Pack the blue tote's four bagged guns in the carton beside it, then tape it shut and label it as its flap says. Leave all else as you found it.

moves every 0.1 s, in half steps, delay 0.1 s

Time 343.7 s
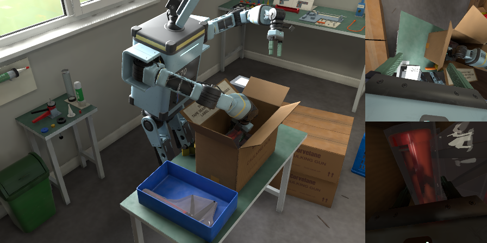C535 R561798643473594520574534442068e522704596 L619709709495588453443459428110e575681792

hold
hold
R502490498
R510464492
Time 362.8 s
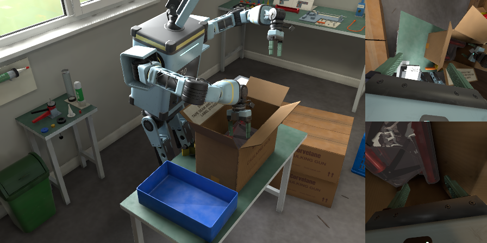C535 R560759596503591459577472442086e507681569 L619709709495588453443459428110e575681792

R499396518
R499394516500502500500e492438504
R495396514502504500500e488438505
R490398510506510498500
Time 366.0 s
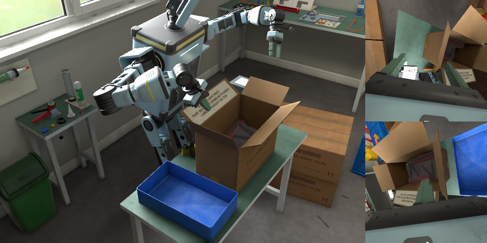C535 R519703565546586521447546428000e422677548 L617710703495588452444458428089e576681791

R442530423 L472516413494498506460
R464520454 L482508447496498504460
R487506485 L493502482498500502460
L500500500498500500461
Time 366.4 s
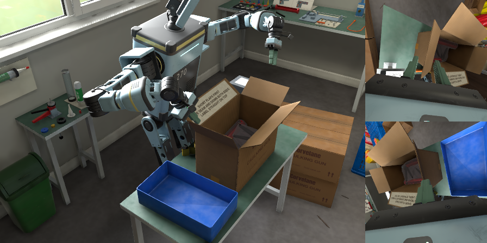C535 R509708552547585522447547430000e410681553 L612712688492586450447454429031e582683783

hold
hold
hold
hold
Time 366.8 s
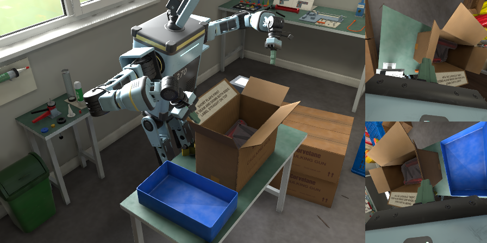C535 R510708552547586522447547430000e410681553 L612712688492586449447453429000e582683783

L502500502
R504520504 L500524500
R510558510 L496566494
R515584517498500502500 L493598488
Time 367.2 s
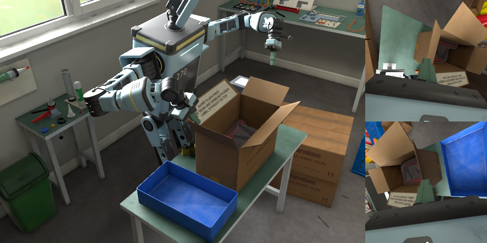C535 R510711553547586522447547430000e410681553 L612716688492586449447453429000e582683783

R519588523496500502500 L491604484e500518498
R526574533492500504500 L481594473
R532552545488500509500 L466580456500500498500
R541526554486500511500e561488475 L457546444506500496500
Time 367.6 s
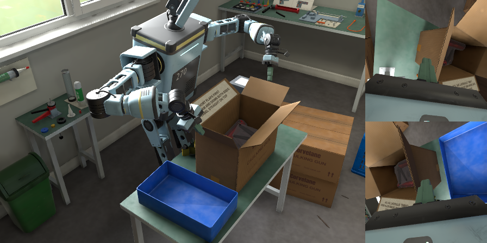C535 R515728559544588518445542428000e412682552 L609737683492586449447453429000e582687783

R545496558485500513500 L457488440512500491500
R547482562485500513500 L455450440516500489500
R553492568485500515500 L453442438518500489500
R555506572485500515500 L451450432519500487500
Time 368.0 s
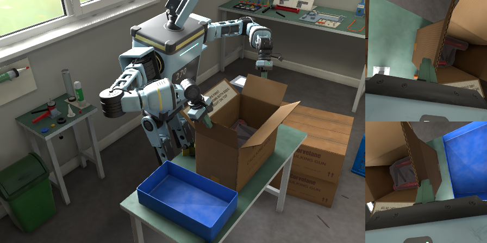C535 R524727571536593507442529424000e427679546 L599734671498590457444463426000e588688773

R555518570485498515500 L446466424519500487500e541470392
R549528564485498513500e622478502 L442490421519500487500e533472380
R545544558487500513500 L440514421519500487500
R536558548485500515500 L445536428520500489500
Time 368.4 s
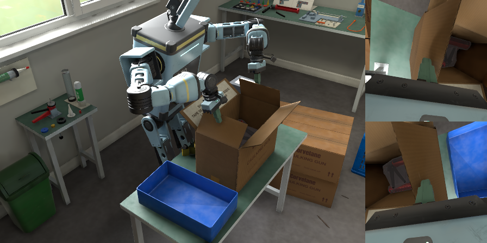C535 R535732585525597496440512421000e454674544 L587729655508595471441481422000e597683750

R528574539485500517500 L453562438520500491500
R517582523483500517500 L464582452522500489500
R506586508481500519500e577526526 L474596467525500487500
R496586492479500521500e565526525 L489602486527500485500
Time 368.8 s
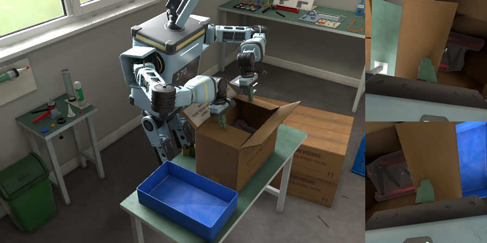C535 R540748592513598483440494420000e476677549 L578743643517598487440499420000e598684725

R485580479477502523500e551528522 L506602506529500483500
R476572467477502523500e535528516 L521594527531500483500
R468562457479502521500e521526511 L530582541531498485500
R464552452481502521500e510522506 L538568552529498485500
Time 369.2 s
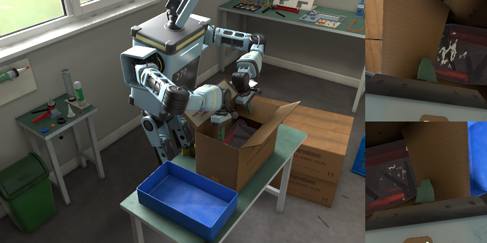C535 R536763587497594466442471424000e487682554 L580762646530595508442525423000e594691710

R464542452483502519500 L543554558529498485500
R472526463489500513500 L536536548522498489500
R485512481494500506500 L519520525
hold
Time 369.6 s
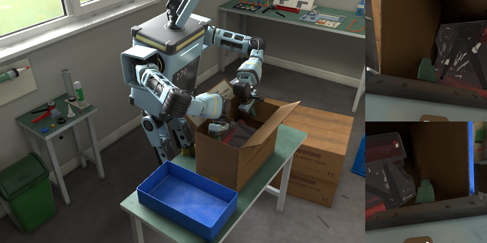C535 R530770579487589456446457428000e489686555 L587772655539589525446544428000e593695708

L502504504502500500500
R508490510506500496500 L491490488494500504500
R526468535515500485500 L470466463481500513500e504482506
R538446550523500477500 L459442446469502517500e507472512
